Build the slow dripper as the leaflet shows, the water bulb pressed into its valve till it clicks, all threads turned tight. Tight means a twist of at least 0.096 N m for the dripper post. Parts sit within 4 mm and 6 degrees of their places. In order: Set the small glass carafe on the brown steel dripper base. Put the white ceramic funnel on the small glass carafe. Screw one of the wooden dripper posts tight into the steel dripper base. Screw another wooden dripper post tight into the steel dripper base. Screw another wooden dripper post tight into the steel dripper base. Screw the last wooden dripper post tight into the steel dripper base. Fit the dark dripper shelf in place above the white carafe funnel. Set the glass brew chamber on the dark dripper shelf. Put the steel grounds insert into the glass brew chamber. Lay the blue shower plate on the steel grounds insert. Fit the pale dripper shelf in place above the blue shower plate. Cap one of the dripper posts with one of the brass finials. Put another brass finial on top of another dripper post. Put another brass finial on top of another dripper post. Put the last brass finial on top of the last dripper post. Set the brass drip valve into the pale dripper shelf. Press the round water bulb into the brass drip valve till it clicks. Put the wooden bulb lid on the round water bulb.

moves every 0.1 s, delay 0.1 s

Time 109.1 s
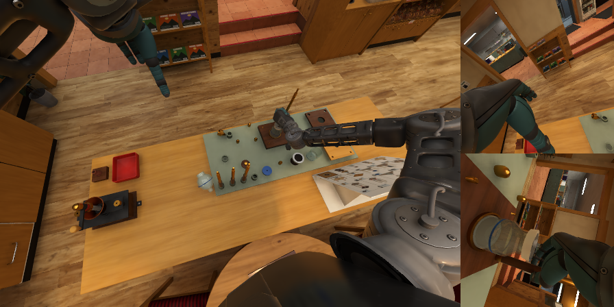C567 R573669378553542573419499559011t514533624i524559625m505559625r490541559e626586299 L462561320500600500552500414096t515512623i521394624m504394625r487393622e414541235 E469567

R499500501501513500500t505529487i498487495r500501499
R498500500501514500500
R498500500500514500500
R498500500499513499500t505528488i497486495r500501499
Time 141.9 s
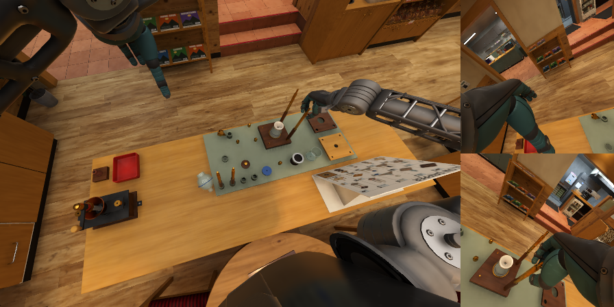C567 R581631350500600500477500597020t515529624i524564625m506564626r490540566e647564262 L462558320500600500550500414096t515512623i521394624m504394625r487393622e413538236 E469567

R501500501500467502500
R501499502500468501500
R500500501500467500500
R499500501500466500500
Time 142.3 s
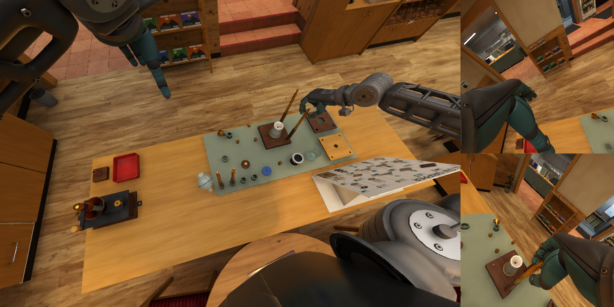C567 R581631351499600500434499575020t515529624i524564625m506564626r490540566e647559262 L462559320500600500551500414096t515512623i521394624m504394625r487393622e413538236 E469567

R499500501500465500500
R499499501500461500500
R499500500500453500500
R499500501500447501500
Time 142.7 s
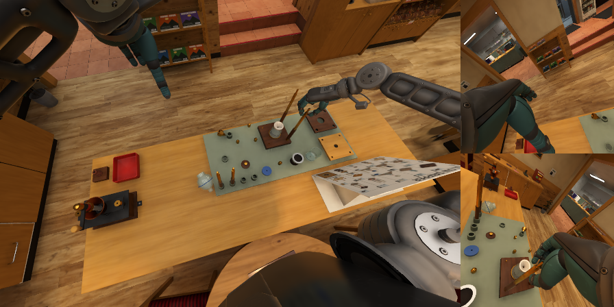C567 R581631351500600500405500530020t515529624i524564625m506564626r490540566e645563268 L462559320500600500551500414096t515512623i521394624m504394625r487393622e413538236 E469567

R499500501500444501500
R499500501500444500500
R499500500500443499500
R499500500500453499500
